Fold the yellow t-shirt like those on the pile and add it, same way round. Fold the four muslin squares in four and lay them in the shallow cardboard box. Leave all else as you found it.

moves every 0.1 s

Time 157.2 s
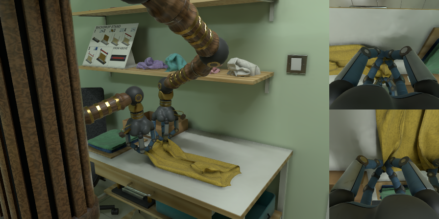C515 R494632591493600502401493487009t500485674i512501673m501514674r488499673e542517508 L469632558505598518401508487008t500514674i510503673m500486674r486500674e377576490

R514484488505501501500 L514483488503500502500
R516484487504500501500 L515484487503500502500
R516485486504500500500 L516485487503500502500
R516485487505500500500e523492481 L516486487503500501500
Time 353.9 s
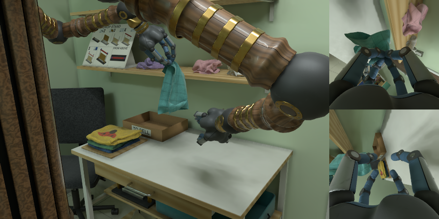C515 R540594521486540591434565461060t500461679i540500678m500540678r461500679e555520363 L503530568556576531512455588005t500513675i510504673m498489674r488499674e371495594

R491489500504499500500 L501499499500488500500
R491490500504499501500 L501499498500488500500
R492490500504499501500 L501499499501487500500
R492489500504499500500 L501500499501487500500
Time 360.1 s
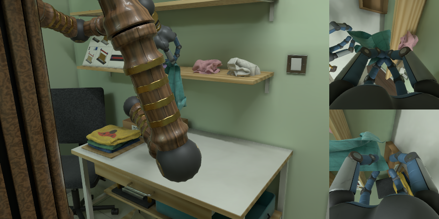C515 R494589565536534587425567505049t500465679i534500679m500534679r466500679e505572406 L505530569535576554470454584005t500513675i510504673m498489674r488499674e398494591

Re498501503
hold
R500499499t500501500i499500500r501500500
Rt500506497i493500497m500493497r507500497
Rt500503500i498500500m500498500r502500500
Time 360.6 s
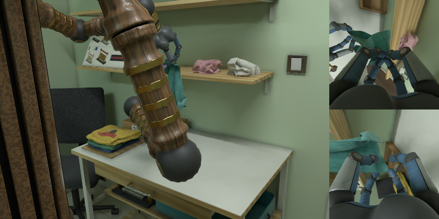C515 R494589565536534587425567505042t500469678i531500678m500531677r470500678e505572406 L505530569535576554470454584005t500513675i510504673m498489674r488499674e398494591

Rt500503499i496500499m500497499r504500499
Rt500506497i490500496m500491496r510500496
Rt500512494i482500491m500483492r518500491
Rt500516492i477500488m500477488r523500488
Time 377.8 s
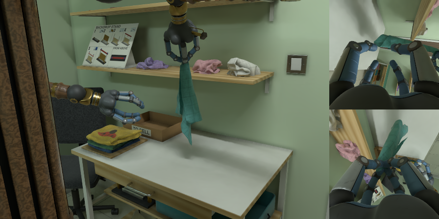C515 R518528553511587549401512500004t500487674i510498672m499511672r489501672e579469439 L466585562593534514514434573060t500539679i540500679m500460679r460500679e301529542

R501499500500513504500 L501501497500499500500
R500499500501513505500 L501500497500499500500
R500499500501513505500 L501500497
R500499500501513504500 L501500497500499500500
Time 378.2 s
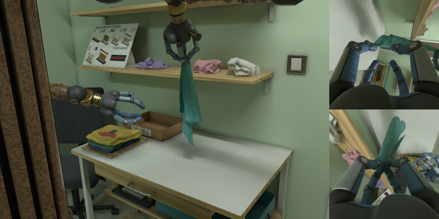C515 R519528553514587547402505521004t500487674i510498672m499511672r489500672e578471443 L466585561593534515513434574060t500539679i540500679m500460679r460500679e302531541

R500500500501513504500 L501501498
R500500501501513504500 L501501497500499500500
R500499501500513505500
R500499500500513505500 L500500497500499500500
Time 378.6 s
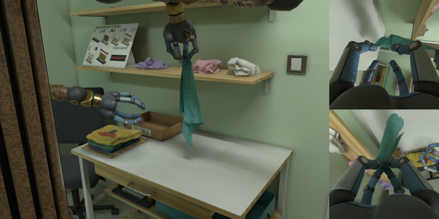C515 R519528554517588544408498540004t500487674i510498672m499511672r489500673e577474446 L467586560592534516512434574060t500539679i540500679m500460679r460500679e302532539

R499499500501513504500 L501500496
R499499500501513504500 L501500496500499500500
R499499500501513505500 L501501496
R499499500501513505500e497505507 L501501496501499500500
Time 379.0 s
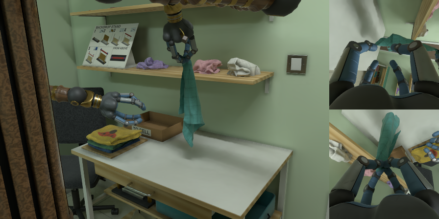C515 R518528555519589541419491558004t500487674i510498672m499511672r489500673e575477450 L467587559592534518511434574060t500539679i540500679m500460679r460500679e302534537

R499499501501514504500 L501500496
R499500501501514504500 L501500496500499500500
R499500500500513505500 L500501496
R499499500500513505500 L500500496500499500500
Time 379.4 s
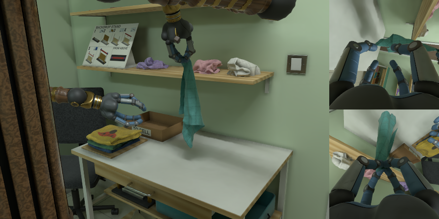C515 R518528556521590537434485573004t500487674i510498672m498511672r489500673e574480453 L467587558592534519509434574060t500539679i540500679m500460679r460500679e302536535

R499499500501513504500 L501500496
R499499500501511504500e497503506 L501500496500499500500
R499499500501510503500 L501500496
R499499499501508502500 L501500496
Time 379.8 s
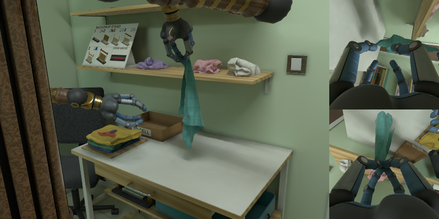C515 R518528556522591535448481583004t500487674i510498672m498511672r489500673e572481456 L468587557592534520509434574060t500539679i540500679m500460679r460500679e303537533

R499500499500505502500
hold
hold
hold
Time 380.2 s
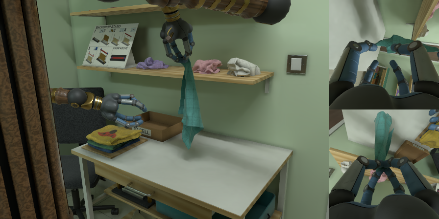C515 R518528556522592534451480585004t500487674i510498672m498511672r489500673e572482457 L468587557592534520509434574060t500539679i540500679m500460679r460500679e303538532

hold
L500499498
hold
hold
L500499498
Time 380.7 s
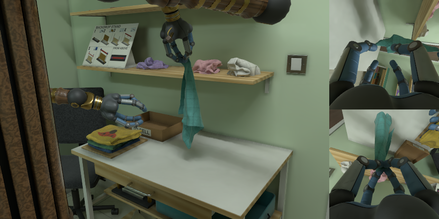C515 R518528556522592534451480585004t500487674i510498672m498511672r489500673e572482457 L468587557592534520509434574060t500539679i540500679m500460679r460500679e303538532

hold
hold
hold
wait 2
L506499498500498500500i499500500m500501500r501500500
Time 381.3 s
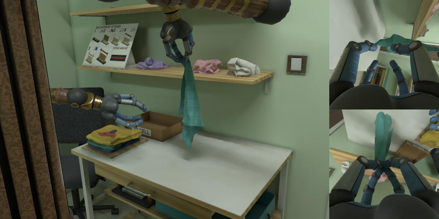C515 R518528556522592534451480585004t500487674i510498672m498511672r489500673e572482457 L468587557592534520508434574060t500539679i540500679m500460679r460500679e303538532

L512498497500496499500t500498500i498500500m500502500r502500500e511518489
L519496495501495499500t500496498i495500498m500505498r505500498e517525485
L524494494501494499500t500498500i498500500m500502500r502500500e523526489
L526494494500494500500t500498499i497500499m500503499r503500499e527524493
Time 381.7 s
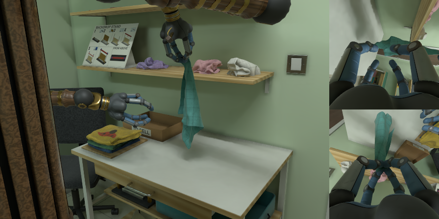C515 R518528556522592534451480585004t500487674i510498672m498511672r489500673e572482457 L477586555590533528501433574054t500537678i537500678m500463678r463500678e310547527

L526495494500494500500t500496499i493500498m500507498r507500498e528522495
L526495494501493499500t500501500i500501500m500500501r501500500e529520497
L526495494501493499500t500497499i495500498m500505498r505500498e531519498
L526495494500493499500t500501502i502500502m500499502r499500502e532518499
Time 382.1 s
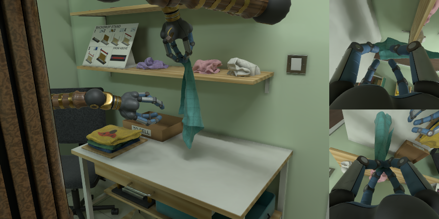C515 R518528556522592534451480585004t500487674i510498672m498511672r489500673e572482457 L489584554587532537493433574047t500534677i532500677m500467677r468500677e322556525

L525495494500493499500t500499500i499500500m500502500r502500500e532517500
L522496494501494499500t500493497i490500496m500510496r510500496e530514501
L519496496501495500500t500499500i499500500m500501500r501500500e527510503
L515496497500496500500t500495499i494500498m500507498r507500498e521507503
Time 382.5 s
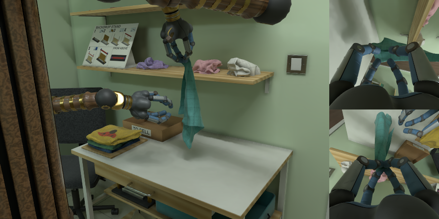C515 R518528556522592534451480585004t500487674i510498672m498511672r489500673e572482457 L499582553584531544487433573040t500531677i529500676m500472677r472500677e334562526

L510498497500497499500t500503502i505500503m500494503r494500503e515505502
L504499498
hold
hold
hold
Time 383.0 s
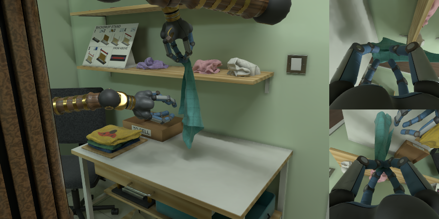C515 R518528556522592534451480585004t500487674i510498672m498511672r489500673e572482457 L501582552583530546485433572047t500533678i532500678m500467679r467500679e338563527

hold
hold
hold
L499499500
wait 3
